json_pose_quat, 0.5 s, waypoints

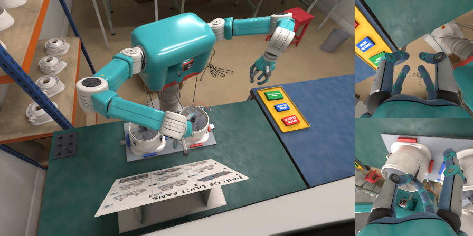R 482 -248 140, -19 43 -88, -91 -41 0, 7, tips 0 -10 122, 76 0 122, 0 10 123, -76 0 122. L 453 196 180, 0 -1 -100, -6 -100 1, 31, tips 0 22 123, 22 0 123, 0 -22 123, -22 0 123. Base. Camera 724 -495 764, -41 35 -84, 56 83 6
{"right": {"position": [0.482, -0.248, 0.140], "rotation": [0.132, -0.813, 0.529, 0.206], "gripper": 0.007, "thumb": [0.000, -0.010, 0.122], "index": [0.076, 0.000, 0.122], "middle": [0.000, 0.010, 0.123], "ring": [-0.076, 0.000, 0.122]}, "left": {"position": [0.453, 0.196, 0.180], "rotation": [0.004, 0.999, -0.031, 0.001], "gripper": 0.031, "thumb": [0.000, 0.022, 0.123], "index": [0.022, 0.000, 0.123], "middle": [0.000, -0.022, 0.123], "ring": [-0.022, 0.000, 0.123]}, "base": [0.000, 0.000, 0.000]}

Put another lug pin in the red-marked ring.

{"right": {"position": [0.482, -0.243, 0.136], "rotation": [0.132, -0.817, 0.523, 0.206], "gripper": 0.000, "thumb": [0.000, 0.000, 0.118], "middle": [0.000, -0.004, 0.115]}, "left": {"position": [0.452, 0.195, 0.180], "thumb": [0.000, 0.023, 0.122], "index": [0.023, 0.000, 0.123]}, "base": [0.000, 0.000, 0.001]}
